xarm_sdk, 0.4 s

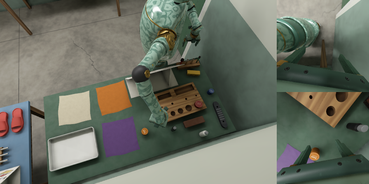R 158 -657 899, 0 1 -100, 100 -8 0, 81. L 255 154 847, 0 0 -100, 93 36 0, 110. Base. Camera 106 -910 2000, -12 37 -92, 95 31 0
right.set_servo_cartesian([157.9, -657.4, 898.7, 179.9, -0.5, 85.4])
right.set_gripper_position(624)
left.set_servo_cartesian([255.0, 153.5, 846.8, -179.9, 0.0, 111.0])
left.set_gripper_position(850)
base.move(0.0, 0.0, 0.0)

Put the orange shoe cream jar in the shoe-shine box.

right.set_servo_cartesian([104.4, -719.6, 889.6, 180.0, -0.3, 81.8])
left.set_servo_cartesian([255.2, 153.6, 846.7, -179.9, -0.1, 111.0])
base.move(0.1, -0.1, 0.0)
